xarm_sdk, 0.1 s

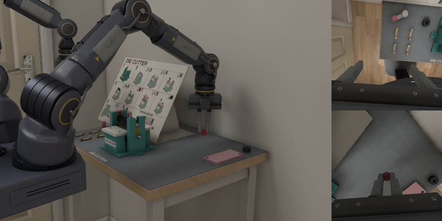R 600 -229 64, 0 0 -100, 69 -73 0, 15. L 339 198 170, 0 -1 -100, -10 -99 1, 110. Base. Camera -352 -1029 422, 67 70 -23, 72 -69 1
right.set_servo_cartesian([600.1, -229.2, 64.1, 179.9, -0.1, 43.4])
right.set_gripper_position(114)
left.set_servo_cartesian([339.0, 198.4, 170.2, 179.6, 0.1, -5.9])
left.set_gripper_position(847)
base.move(0.0, 0.0, 0.0)

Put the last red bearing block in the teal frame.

right.set_servo_cartesian([562.5, -211.3, 100.4, 180.0, 0.0, 34.9])
right.set_gripper_position(0)
left.set_servo_cartesian([338.9, 198.6, 170.2, 179.6, 0.0, -5.9])
base.move(0.0, -0.1, 0.0)
